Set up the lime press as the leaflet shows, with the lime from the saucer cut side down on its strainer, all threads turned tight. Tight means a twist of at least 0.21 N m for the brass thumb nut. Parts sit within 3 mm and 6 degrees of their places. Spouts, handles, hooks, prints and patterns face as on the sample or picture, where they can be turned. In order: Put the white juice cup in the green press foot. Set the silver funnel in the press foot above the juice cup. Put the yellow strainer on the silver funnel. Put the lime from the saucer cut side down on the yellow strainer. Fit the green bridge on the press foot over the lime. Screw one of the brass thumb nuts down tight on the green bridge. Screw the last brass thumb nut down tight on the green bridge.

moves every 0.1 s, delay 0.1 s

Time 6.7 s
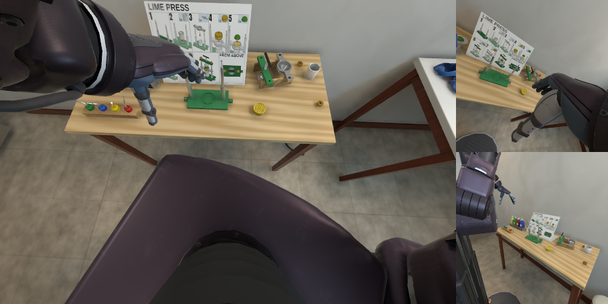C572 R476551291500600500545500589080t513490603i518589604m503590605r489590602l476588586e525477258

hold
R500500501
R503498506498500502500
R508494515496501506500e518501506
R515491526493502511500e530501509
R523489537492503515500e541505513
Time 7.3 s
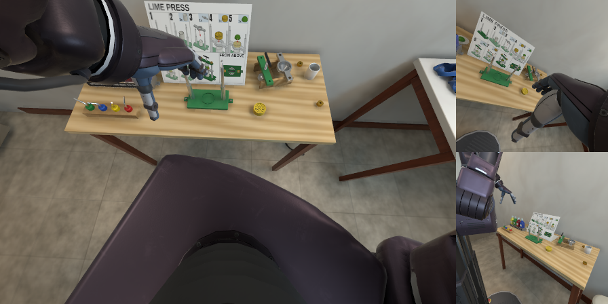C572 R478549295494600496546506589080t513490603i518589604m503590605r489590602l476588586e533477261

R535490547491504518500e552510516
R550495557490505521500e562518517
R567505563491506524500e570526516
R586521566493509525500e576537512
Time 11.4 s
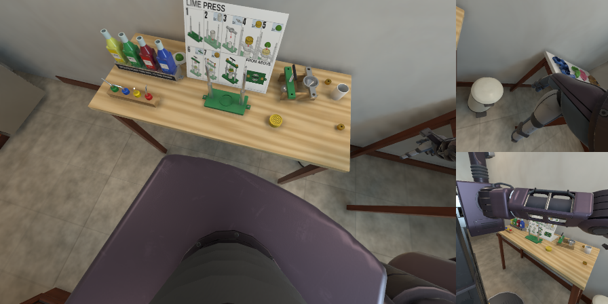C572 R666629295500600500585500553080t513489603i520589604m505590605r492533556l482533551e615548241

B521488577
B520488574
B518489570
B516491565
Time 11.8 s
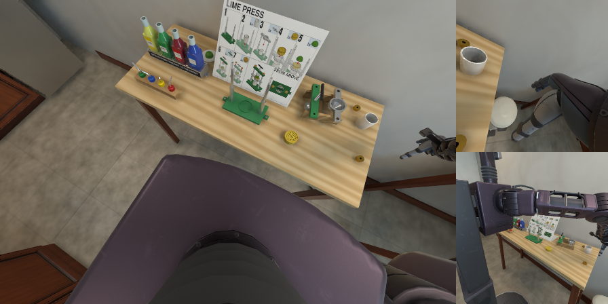C572 R666629295500600500585500553080t513489603i520589604m505590605r492533556l482533551e614548240

B514492556
B512493545
R498499499 B509494533
B505496521
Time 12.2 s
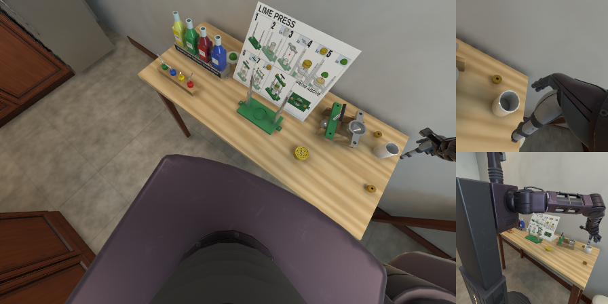C572 R666629295500600500585500553080t513489603i520589604m505590605r492533556l482533551e614548237

hold
hold
hold
hold
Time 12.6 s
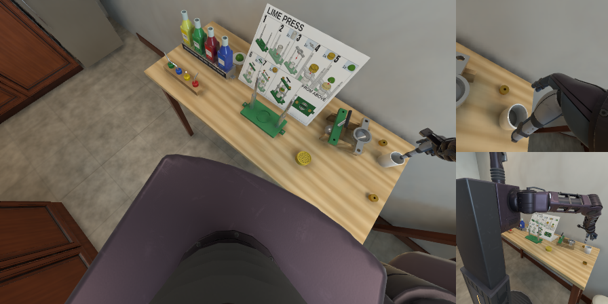C572 R666629295500600500585500553080t513489603i520589604m505590605r492533556l482533551e614548236

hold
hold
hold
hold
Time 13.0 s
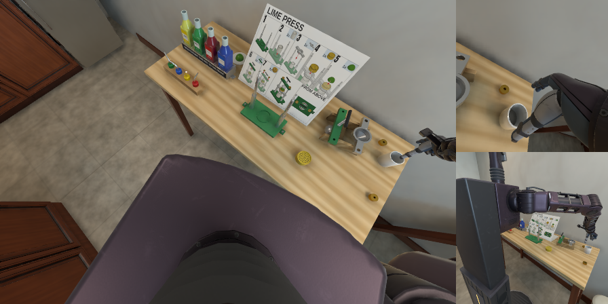C572 R666629295500600500585500553080t513489603i520589604m505590605r492533556l482533551e614548236

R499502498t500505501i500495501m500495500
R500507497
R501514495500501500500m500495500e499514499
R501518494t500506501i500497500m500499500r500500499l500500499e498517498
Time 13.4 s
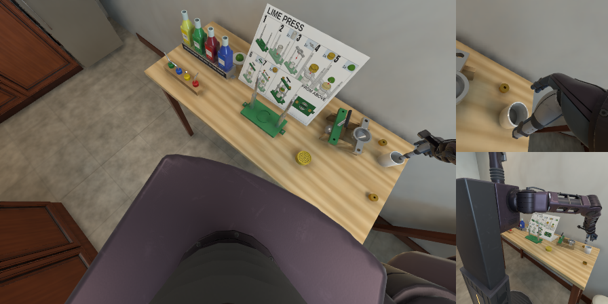C572 R667632295500600500585500553078t513494604i520584605m505585605r492533556l482533551e614551237

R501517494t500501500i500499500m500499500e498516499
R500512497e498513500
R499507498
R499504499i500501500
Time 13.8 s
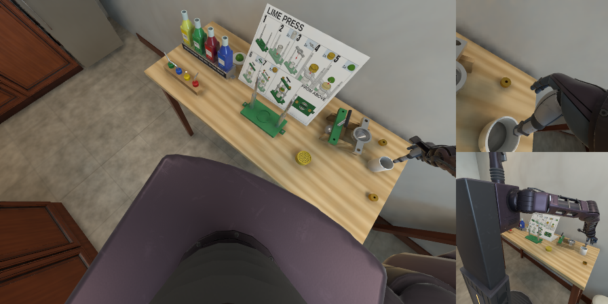C572 R668638293500600500585500552075t513496604i520583605m505584605r492533555l482533550e613556236

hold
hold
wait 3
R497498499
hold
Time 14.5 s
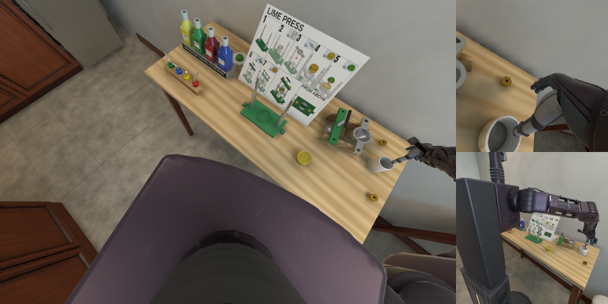C572 R668639293500600500585500552076t513495604i520584605m505584605r492533555l482533550e613557237

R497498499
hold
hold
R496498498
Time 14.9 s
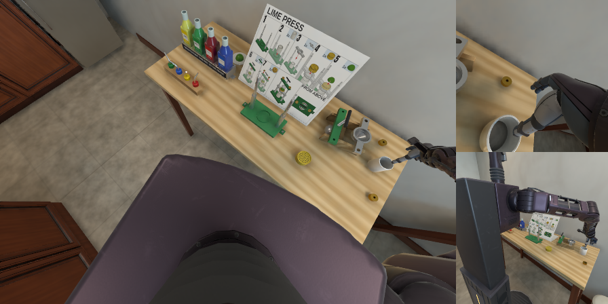C572 R667638293500600500585500552076t513495604i520584605m505584605r492533555l482533550e613556236

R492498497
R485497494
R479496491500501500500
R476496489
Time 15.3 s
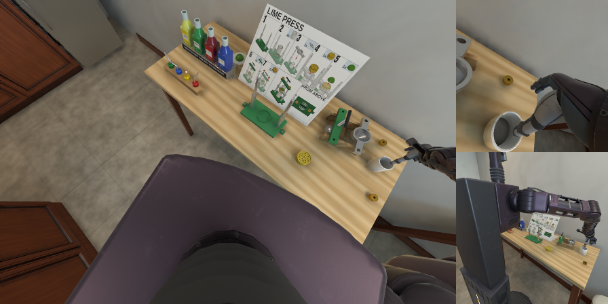C572 R663638291500600500585500552076t513495604i520584605m505584605r492533555l482533550e614554231

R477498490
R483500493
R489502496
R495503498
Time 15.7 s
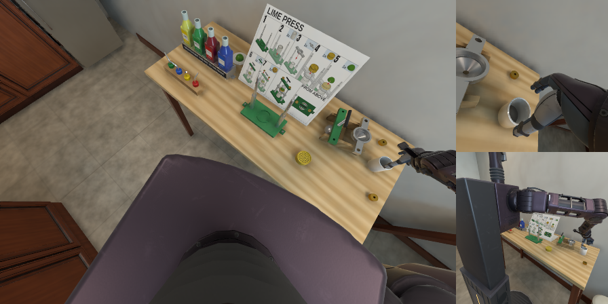C572 R656637288500600500586500551076t513495604i520584605m505584605r492533555l482533550e615553225

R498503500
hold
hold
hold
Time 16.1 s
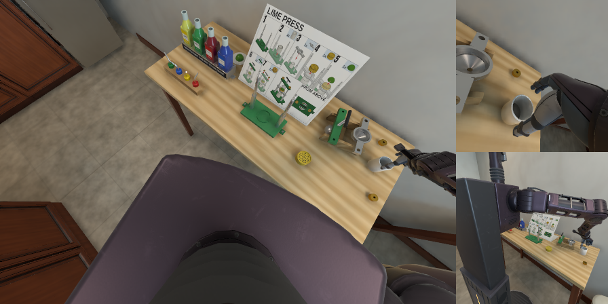C572 R655638287500600500586500552076t513495604i520584605m505584605r492533555l482533550e615553225

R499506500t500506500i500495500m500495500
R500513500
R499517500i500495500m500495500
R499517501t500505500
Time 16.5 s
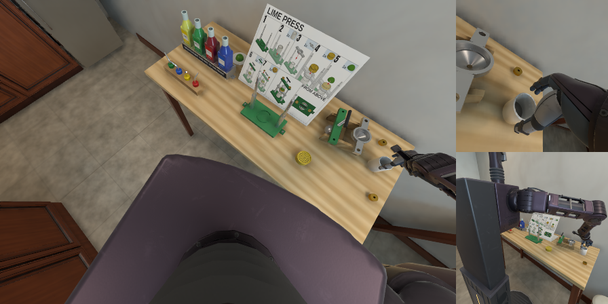C572 R655643287500600500586500552065t513501604i520579605m505579605r492533555l482533550e614556227

R499514500500499499500t500518500i500491501m500491500r500501499l500500499
R499509500t499500500i500498500m500498500r500501500l500500501
R499504499t500496500
Rt500491500r500500501
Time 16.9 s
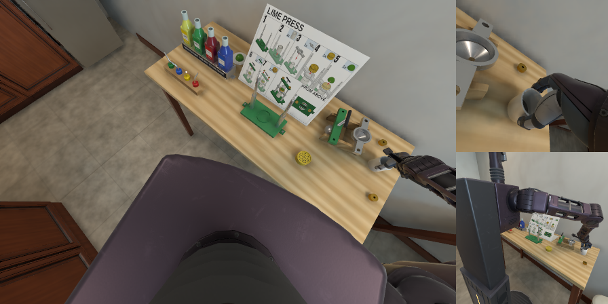C572 R655648287500600500585500552057t512506605i520575606m505576605r492534555l482533550e614559229

Rt500496500
hold
Rt500504500i500495500m500495500
hold
Ri500495500m500495500
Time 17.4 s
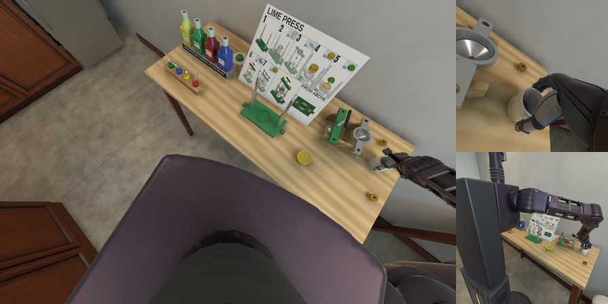C572 R655648287500600500585500552056t513504605i520573605m505573605r492534556l482533551e614559229

Rt500503500i500495500m500495500
Rt500503500i500495500m500495500
Rt500503500i500495500m500495500
Rt500502500i500499500m500499500
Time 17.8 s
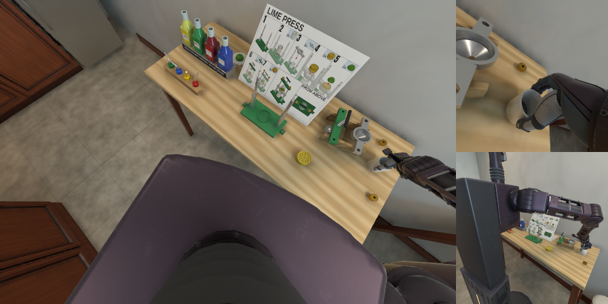C572 R655648287500600500585500552050t513505605i520568605m505568605r492534556l482533551e614559229

Rt500510500i500497500m500497499r500500498l501500498
Rt501517498i500494499m500494498
Rt501519498i499492499m500492498r500500497
Rt501519498i499490499m500490498l500500498
R498495500i499489499m500489498r500500498
R498490501500501500500r500500498l500500498
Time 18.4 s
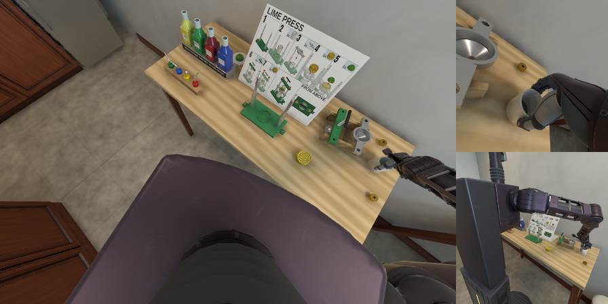C572 R655648287500600500585500552048t513508605i520569605m505568605r492534553l482533548e614559229

R495483502m500490498r500500498l501500498
R489476504
R480469509t501519498r500500498l500500498
R472466514
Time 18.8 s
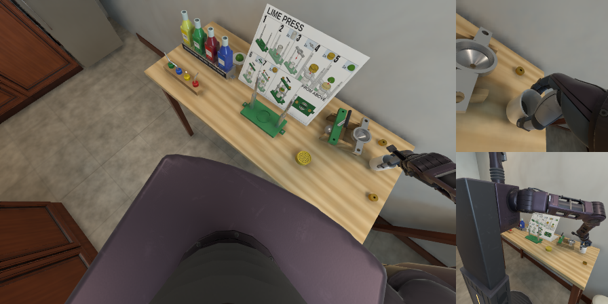C572 R652640289500600500586500551048t513507605i520568605m505568605r492534551l483533546e614554225

R464466518
R459467521r499501498l500501498
R457468522
R456469523e501487512
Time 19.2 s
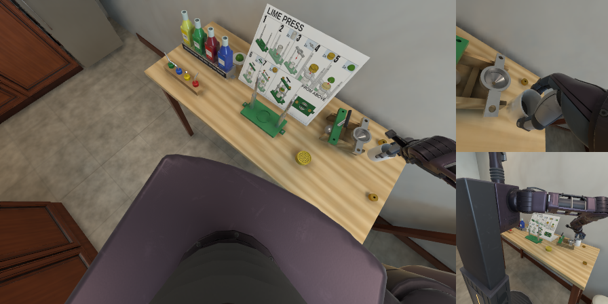C572 R638626296501600500586499551048t513507605i520568605m505568605r492534548l482534544e615549225

R455471523
R455472523
R455472523r500501499l500501500
R454472524
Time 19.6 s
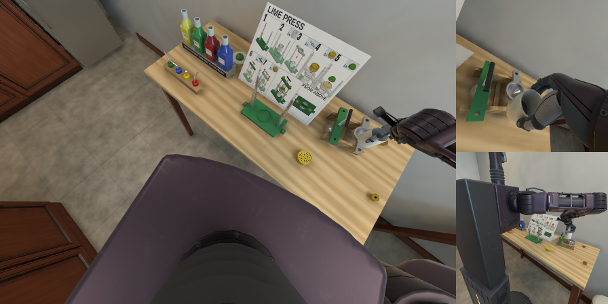C572 R619613306501600500586499551048t513507605i520568605m505568605r491535548l482534543e615543233

R454472524e493478534
R454472524500499501500e489468538
R454472523e484460539
R454472522500498500500e478458539
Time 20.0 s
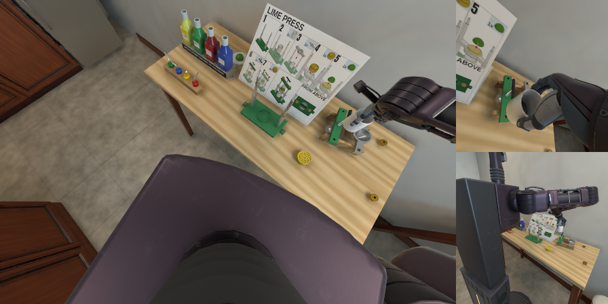C572 R601602315500600500585500552048t513507605i520568605m505568605r491536547l482535543e610533249

R454471523500496500500e473457537
R455471522500494500500e471461532
R455471522500494500500e469466529
R455472522500493500500e467469526
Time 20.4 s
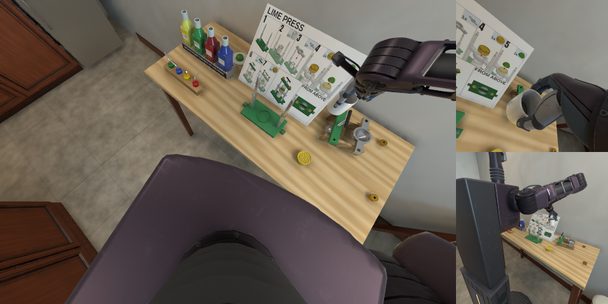C572 R582590325500600500582500557048t513507605i520568605m505568605r491536547l482535543e598516263

R455473523500493500500e465472524
R453476523500493500500e466479523
R451487524500494500500e467490526
R452501524500493500500e465498529
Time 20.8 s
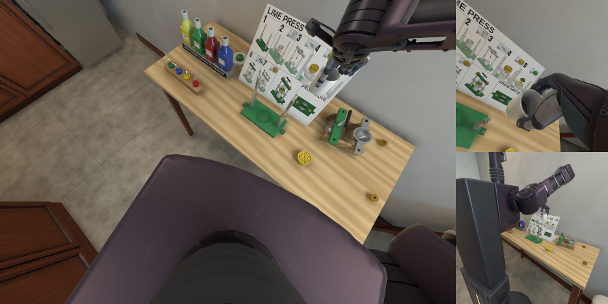C572 R563580335501600500576499565048t513507605i520568605m505568605r491536547l482535543e583507274

R458521521500493500500e470510530
R466537517500493501500e477522529
R475548512500494501500
R482553509500494500500e493540522
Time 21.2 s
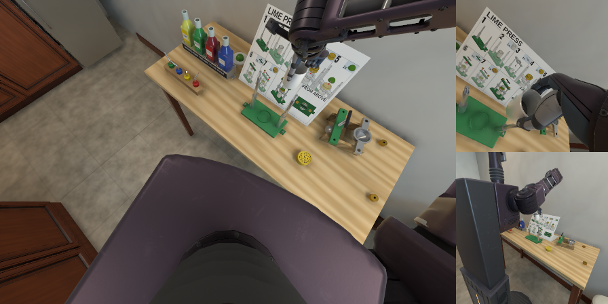C572 R547591343500600499570500572048t513507605i520568605m505568605r491536547l482535543e573515286

R488555506501493500500e499547518
R491556503501493500500e503552513
R494555502501494500500e504552508
R495554501501495500500e504553504
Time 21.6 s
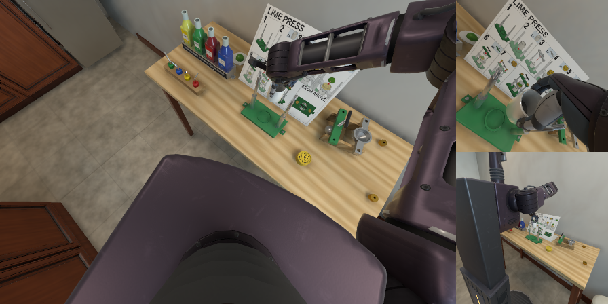C572 R542614345500600500563500578048t513507605i520568605m505568605r491536547l482535543e572536292

R497550500500496500500
R498543500e498540500
R499533500501499500500e499535498
R499524499e503528495
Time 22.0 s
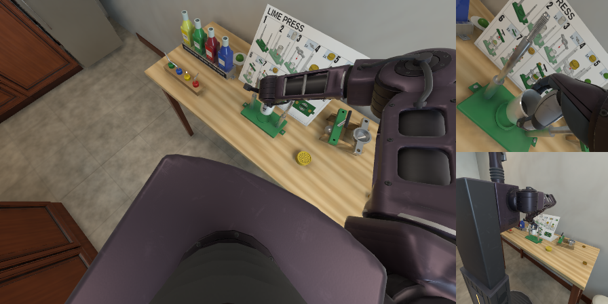C572 R541634346500600499559501581048t513507605i520568605m505568605r491536547l482535543e572553292

R500514499e502518496
R500508499
hold
R499501499
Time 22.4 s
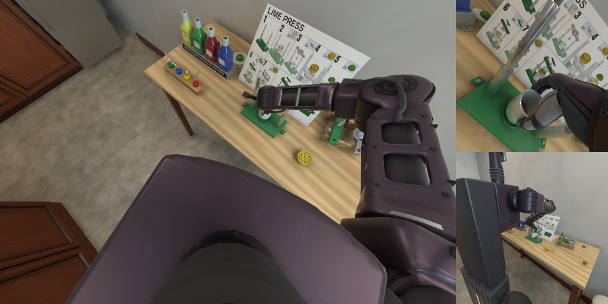C572 R542640346500600500559500581048t513507605i520568605m505568605r491536547l482535543e572558291

R499500499
hold
hold
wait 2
R500503500
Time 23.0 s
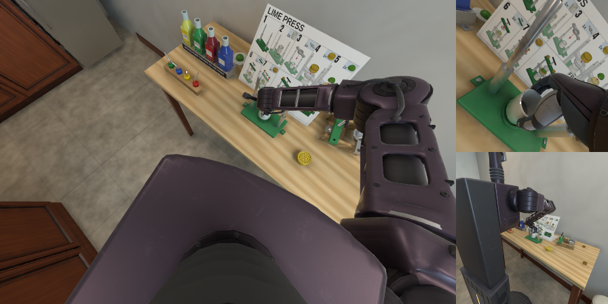C572 R542640346500600500559500581048t513507605i520568605m505568605r491536547l482535543e572559291

R501507499
R500508499
R500506500
hold
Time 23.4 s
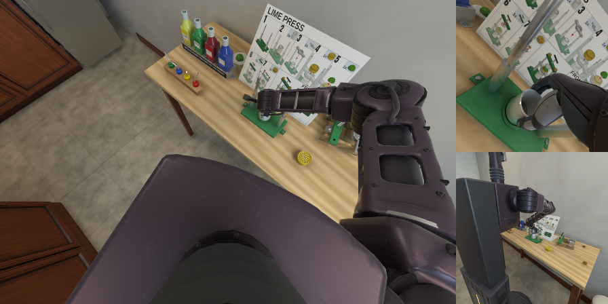C572 R542643346500600500559500581048t513507605i520568605m505568605r491536547l482535543e572561291

R499501499
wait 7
R499500500t501510500i499495500m500495500
Rt499500500i500499500m500499500
R499500499t500498500i500502500m500502500
Rt500496500i500504500m500504500
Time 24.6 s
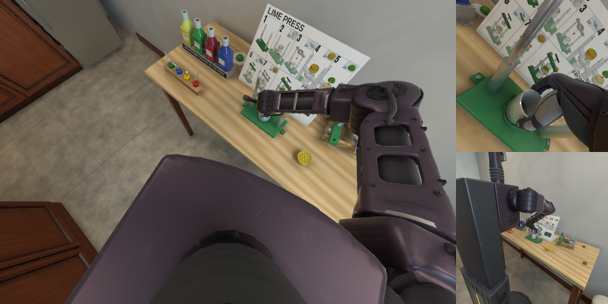C572 R542644346500600500559500581051t512505605i520569605m505569605r491536547l482535543e572561291

Rt500491500i500512500m500512500r500500501l500500501
Rt500483498i500517500m500520500r500497503l500500503
Rt500488499m500516500r500499505l500499503
Ri500508499r500499503l501498505
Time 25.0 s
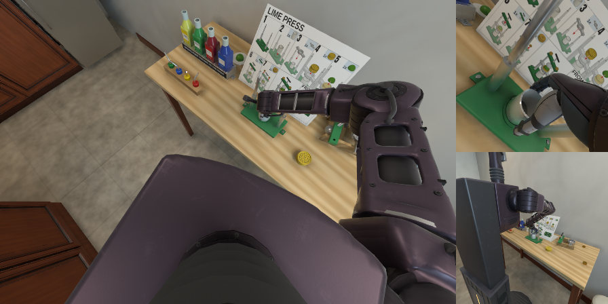C572 R542644346500600500559500581080t513491604i520586605m505587606r492533550l481535545e572561291

Rr500500502l501498503
Rr500500502l501499502
Rl500500501
Rr500500502l500500502
Rr500500502
hold
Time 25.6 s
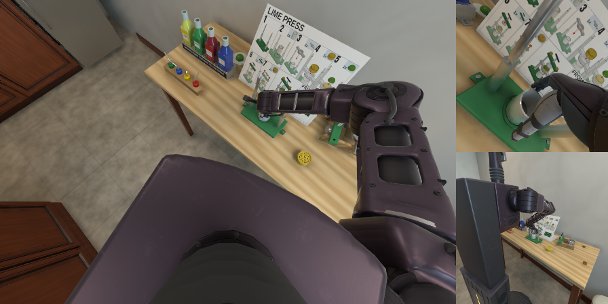C572 R542644346500600500559500581080t513490603i520588605m505589605r492534555l482533550e572561291

Rr500500502
Rr500500501
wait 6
R499497500
R499494500
R500487499
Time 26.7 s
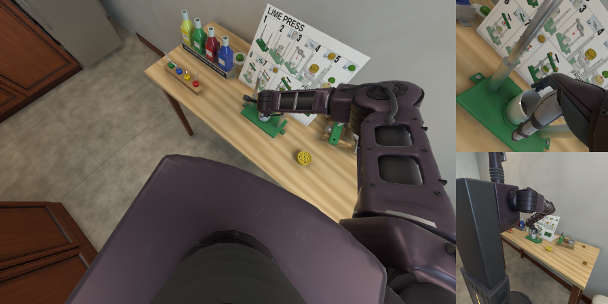C572 R542643346500600500559500581080t513490603i520588605m505589605r492534555l482533550e572560291

R502479499500501500500
R505470501500504500500
R509462502500506501500
R514456503500508501500
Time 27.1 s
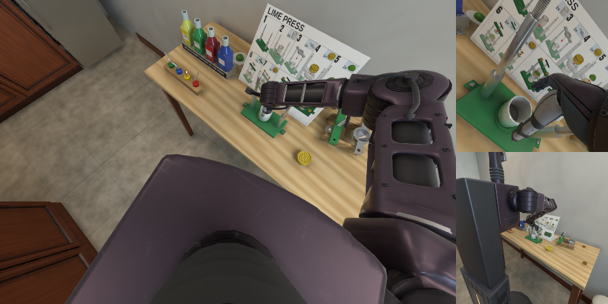C572 R545631346499600500562500578080t513490603i520588605m505589605r492534555l482533550e575552290

R520452503499511501500
R526452503499514501500
R532455504500515501500e510464492
R538462503500517502500e508460490
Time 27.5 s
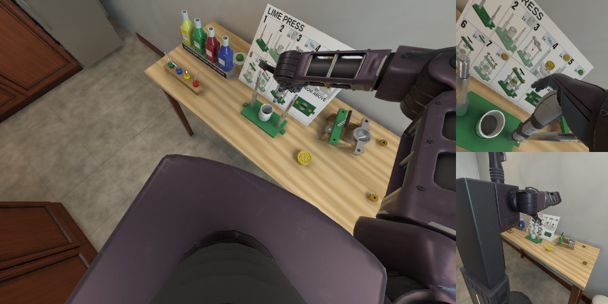C572 R555612348498600500576502565080t513490603i520588605m505589605r492534555l482533550e581539287

R545470501500518502500e509469489
R550482497500518502500e515483485
R554492492500517502500e520496483
R553501487500515502500
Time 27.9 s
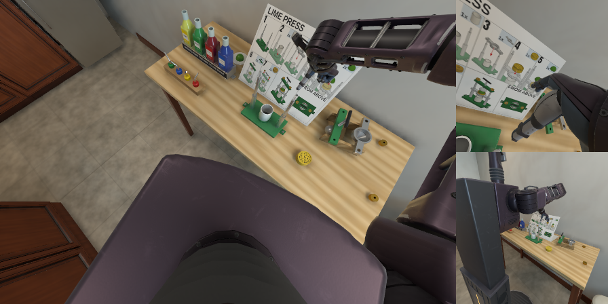C572 R576603347494600502590505544080t513490603i520588605m505589605r492534555l482533550e587530281

R552506482500513500500
R550509479500513499500
R548512477500512499500
R547514477500512499500
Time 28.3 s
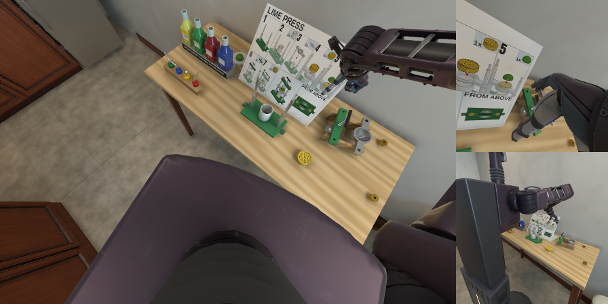C572 R598607339494600503596505526080t513490603i520588605m505589605r492534555l482533550e596533273

R546516476500512499500
R545518476500512499500
R544521475499513498500
R543523476498513498500
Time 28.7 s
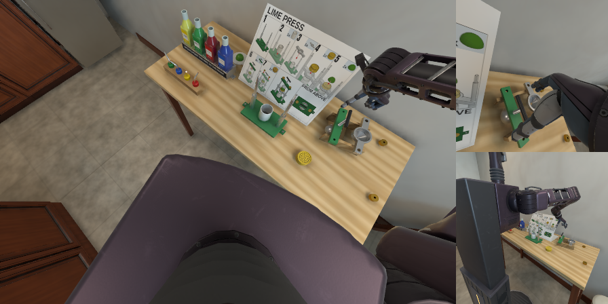C572 R617615329496600503600504509080t513490603i520588605m505589605r492534555l482533550e602538266

R542525476498514497500
R538527478499513497500
R533529480499512498500
R525529485499509498500
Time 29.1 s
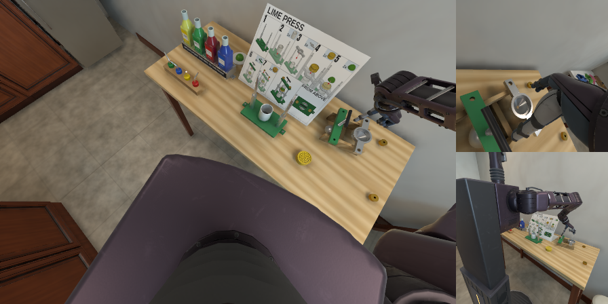C572 R634626320499600501599502489080t513490603i520588605m505589605r492534555l482533550e604547264

R516527490499506498500e496526503
R509522494499504499500e496524501
R504517496
R501510498
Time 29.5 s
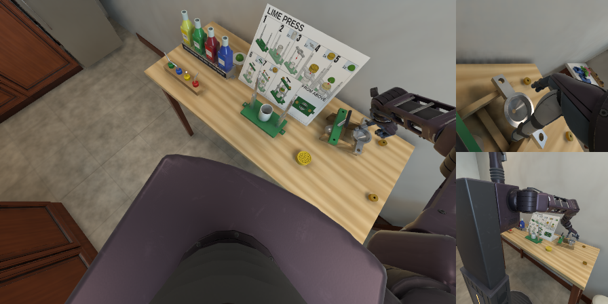C572 R640637317500600500599500483080t513490603i520588605m505589605r492534555l482533550e602556265

R499504499
R499501500
R499500500
hold
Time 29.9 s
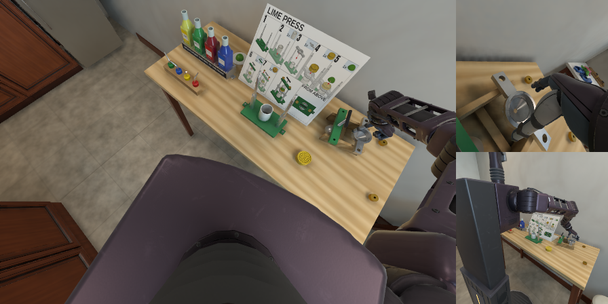C572 R640638317500600500599500483080t513490603i520588605m505589605r492534555l482533550e602558265

hold
R498503500500501500500t500502501i500498501m500497500
R498508500
R498511500m500498500
R499511500
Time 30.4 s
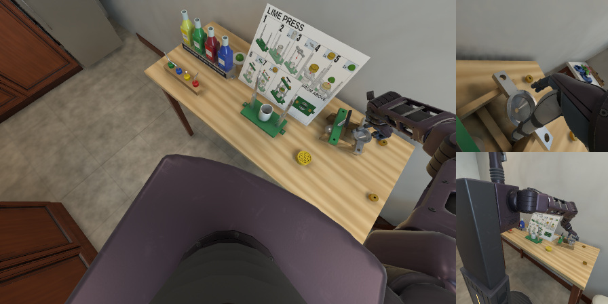C572 R640641317500600500598500482080t513492604i520586605m505586605r492534555l482533550e600560266

R499509500
R499507499
hold
hold
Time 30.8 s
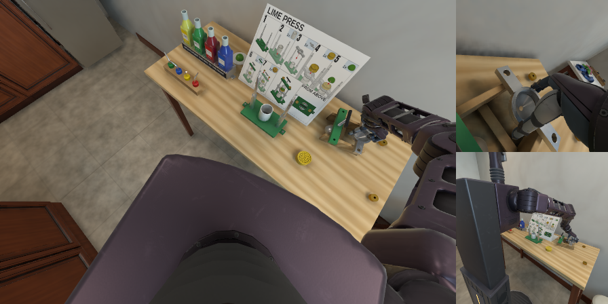C572 R640645317500600500598500482080t513492604i520586606m505586605r492534555l482533550e599563267

hold
Rt500506501i500497500m500495500
Ri500497500
Rt500505500i500498500
Rt500499500i500505499m500495500
